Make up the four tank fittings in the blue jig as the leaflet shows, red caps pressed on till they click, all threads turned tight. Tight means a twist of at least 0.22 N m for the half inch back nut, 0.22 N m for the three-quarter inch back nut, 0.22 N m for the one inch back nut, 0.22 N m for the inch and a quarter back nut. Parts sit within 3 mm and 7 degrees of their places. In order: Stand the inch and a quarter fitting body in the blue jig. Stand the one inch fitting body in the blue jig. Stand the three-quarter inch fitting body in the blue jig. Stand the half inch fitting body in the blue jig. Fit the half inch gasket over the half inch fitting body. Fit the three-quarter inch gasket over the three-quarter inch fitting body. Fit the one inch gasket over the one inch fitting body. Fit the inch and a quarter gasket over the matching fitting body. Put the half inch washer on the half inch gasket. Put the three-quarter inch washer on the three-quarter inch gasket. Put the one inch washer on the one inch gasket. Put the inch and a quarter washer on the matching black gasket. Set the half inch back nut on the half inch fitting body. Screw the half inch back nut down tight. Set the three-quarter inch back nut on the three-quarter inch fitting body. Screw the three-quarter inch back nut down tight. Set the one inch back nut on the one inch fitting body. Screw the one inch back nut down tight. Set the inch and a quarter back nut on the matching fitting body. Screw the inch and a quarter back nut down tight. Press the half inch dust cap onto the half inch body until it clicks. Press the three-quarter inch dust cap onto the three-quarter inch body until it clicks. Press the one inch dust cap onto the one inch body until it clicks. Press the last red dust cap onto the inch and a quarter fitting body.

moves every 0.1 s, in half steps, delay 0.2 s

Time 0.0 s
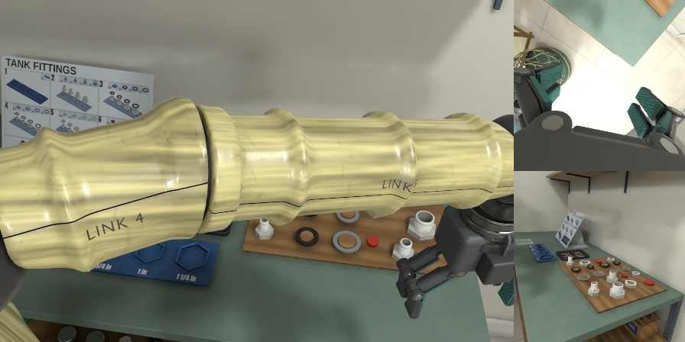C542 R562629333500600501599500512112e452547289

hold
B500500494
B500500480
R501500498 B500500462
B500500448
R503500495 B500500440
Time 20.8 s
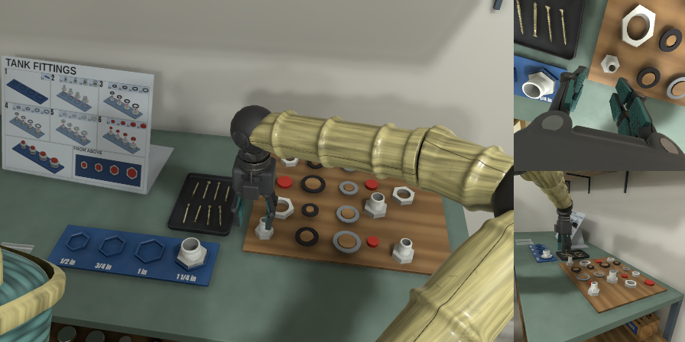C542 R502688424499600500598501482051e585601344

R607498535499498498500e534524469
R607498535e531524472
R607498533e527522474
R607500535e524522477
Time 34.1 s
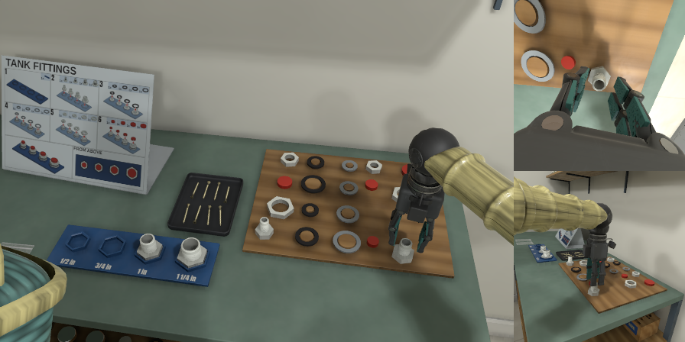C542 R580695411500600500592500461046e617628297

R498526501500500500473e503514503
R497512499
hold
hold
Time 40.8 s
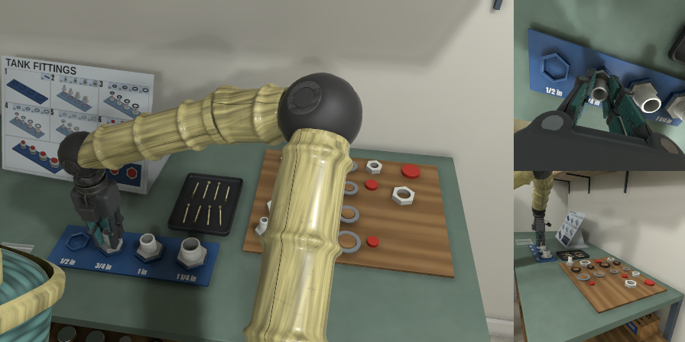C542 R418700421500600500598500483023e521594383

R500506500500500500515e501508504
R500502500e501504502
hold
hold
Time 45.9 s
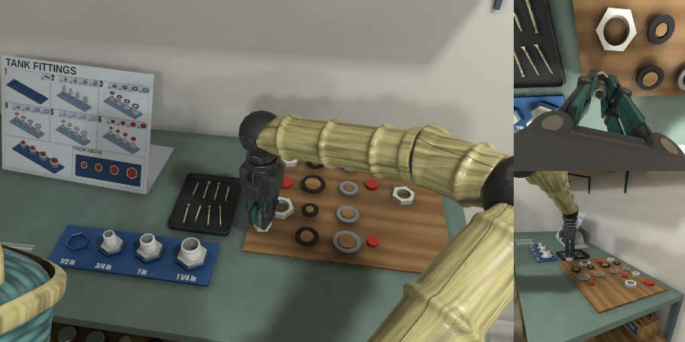C542 R502694429500600500587500451017e583601347

R392488493500490500500e436480547
R396490492500490500500e434482548
R396492492501490502500e433486546
R394492492499490503500e430486543
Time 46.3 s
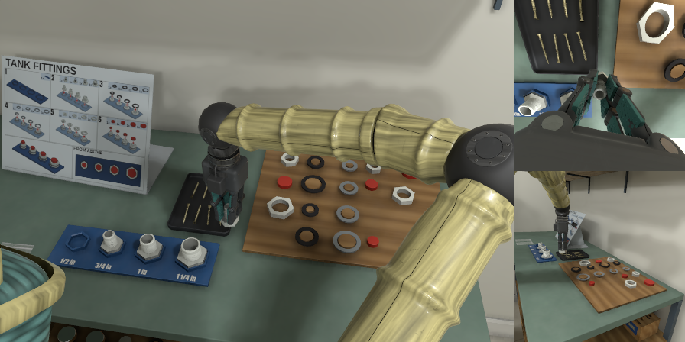C542 R482689428501600500590499456017e571596356

R394492494499490503500e428486542
R394490494501490502500e425488541
R396490492500490500500e423490539
R396492492500490500500e422492538
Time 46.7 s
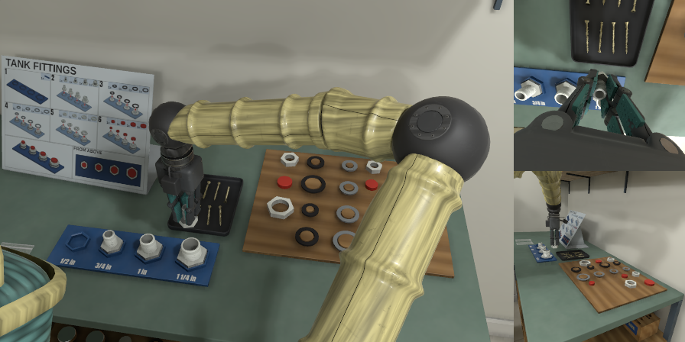C542 R459687426500600500593500463017e555592366

R394492494501492502500e421494536
R394494494501492502500e418496532
R396496494500490500500e417500531
R396496494500490500500e415502529
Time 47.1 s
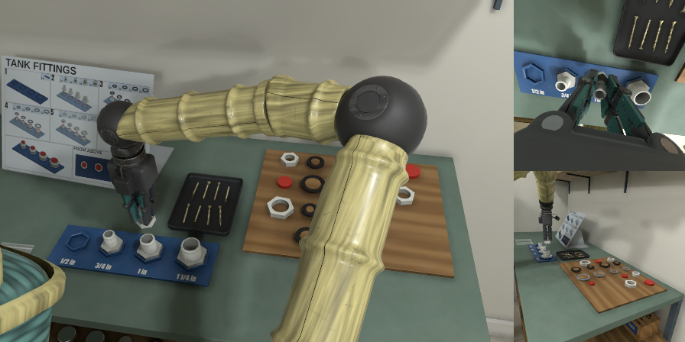C542 R436685425500600500595500470017e538590374

R396498492501490502500e416504527
R400508492501490502500e420510526
R413520494501492502500e426516524
R437536496501494502500e444520521
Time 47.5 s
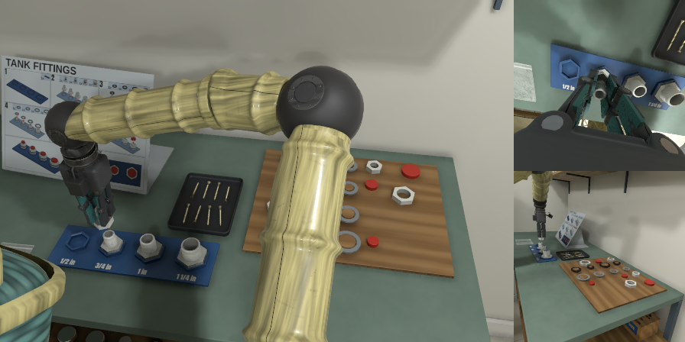C542 R413685424500600500597499477017e519590381

R463546498e464522519
R485542499e482520515
R496530499e493514509
R500514500
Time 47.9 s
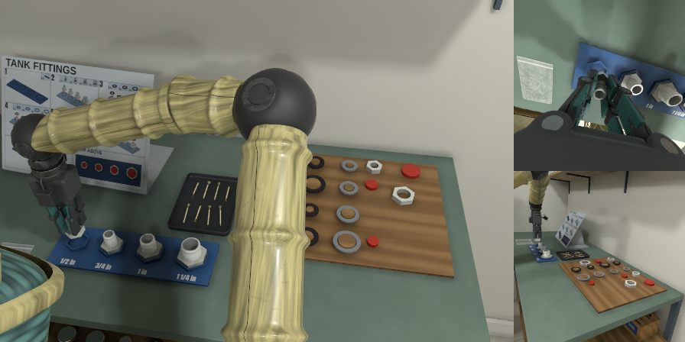C542 R399692423500600500598500482017e505594385

hold
hold
hold
hold
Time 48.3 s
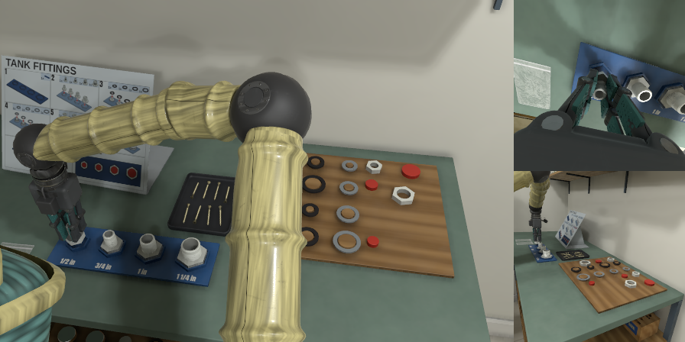C542 R398696423500600500598500482017e505596387

hold
hold
hold
hold
R502500499
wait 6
R498502501
R496506501500498500500
R497508503
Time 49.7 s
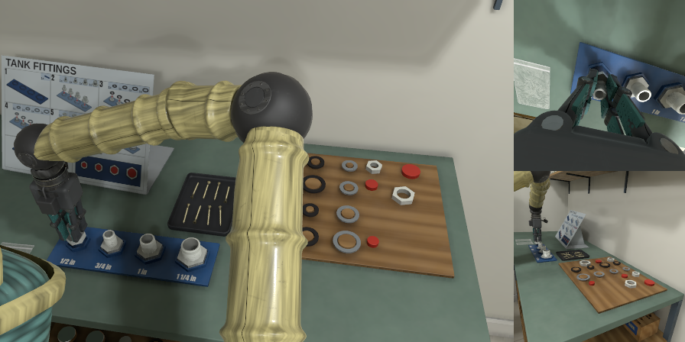C542 R398696423500600500598500482017e505596387

R499508503
R499508503
R499508503
R499508503
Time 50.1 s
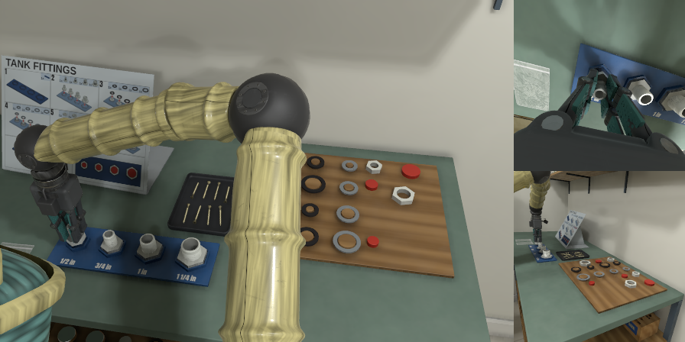C542 R398698423500600500598500482017e504597387

R499508503
R499508503
R501510502
R500510500
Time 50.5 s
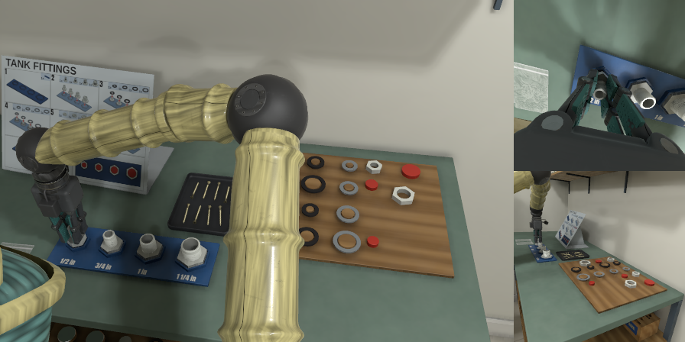C542 R397699424500600500598500482017e503598388

R499510498e499508504
R499508498499500498515e499508504
hold
hold
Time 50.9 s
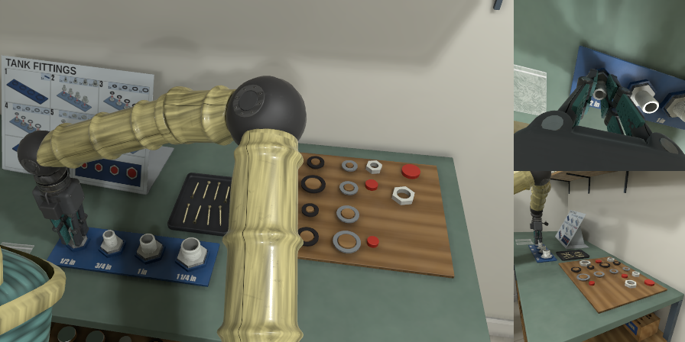C542 R397702424500600500598500482017e503599388

hold
hold
hold
R500488500
R503472501501500502522
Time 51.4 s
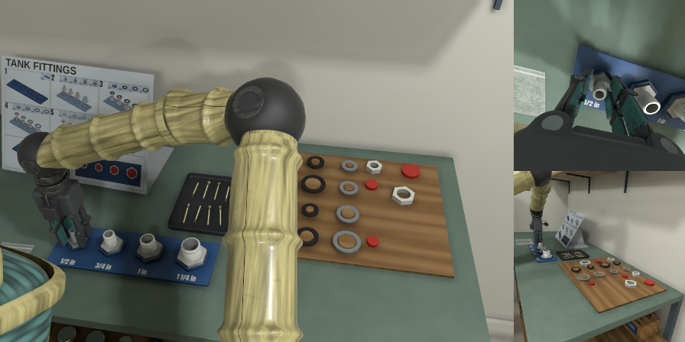C542 R397702424500600500598500482032e503600389

R507450502503496501500e517480488
R520438502500490500500e528478484
R549448506500478500500e554488486
R579468513500466500500e581504489
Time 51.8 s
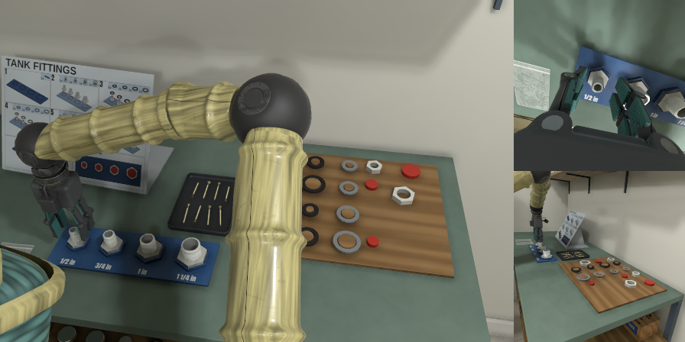C542 R399694424500600501599500485054e505597387

R596486515500460500500e593514489
R601496516499458498500e595520488
R600498514499458498500e592522485
R601498516499456498500e591524481
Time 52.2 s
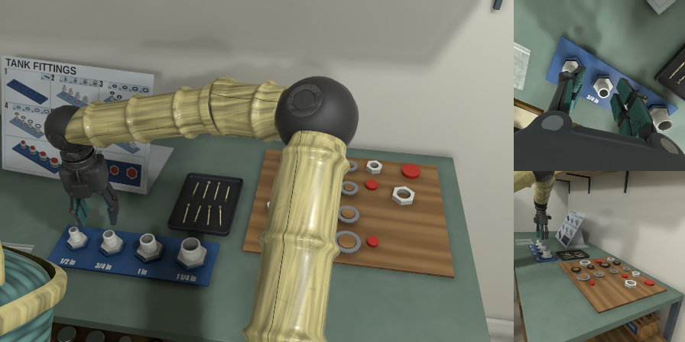C542 R416688427499600501599500510054e520597384

R601500516500456500500e590526478
R601498516500458500500e586524474
R600498514499458498500e584526473
R600498514499456498500e579526471
